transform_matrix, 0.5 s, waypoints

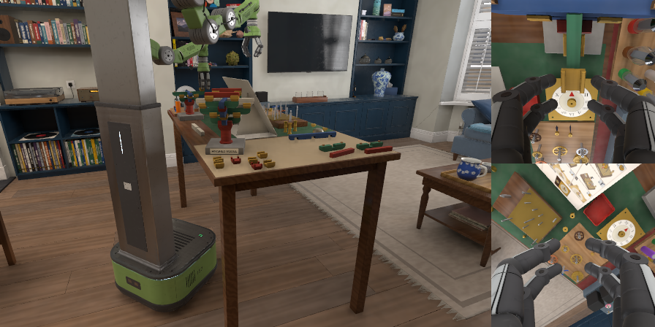R 627 -199 1201, 0 -1 -100, -11 99 -1, 30, tips 18 -23 146, 18 23 146, -18 23 146, -18 -23 146. L 589 128 1013, 0 0 -100, 67 74 0, 43, tips 18 30 147, 18 -29 147, -18 -29 146, -18 28 146. Base. Camera -946 -1036 1158, 82 47 -33, 49 -87 -1
right matrix: -0.994 -0.105 0.000 0.627 -0.105 0.994 -0.005 -0.199 0.000 -0.005 -1.000 1.201; gripper: 0.030; thumb: 0.018 -0.023 0.146; index: 0.018 0.023 0.146; middle: -0.018 0.023 0.146; ring: -0.018 -0.023 0.146
left matrix: -0.744 0.668 0.003 0.589 0.668 0.744 0.002 0.128 -0.001 0.003 -1.000 1.013; gripper: 0.043; thumb: 0.018 0.030 0.147; index: 0.018 -0.029 0.147; middle: -0.018 -0.029 0.146; ring: -0.018 0.028 0.146
base: 0.000 0.000 0.000

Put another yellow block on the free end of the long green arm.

right matrix: -0.994 -0.107 0.000 0.627 -0.107 0.994 -0.005 -0.199 0.000 -0.005 -1.000 1.201
left matrix: -0.689 0.725 0.002 0.578 0.725 0.689 0.001 0.129 -0.001 0.003 -1.000 1.065; gripper: 0.044; thumb: 0.018 0.029 0.147; ring: -0.018 0.029 0.146
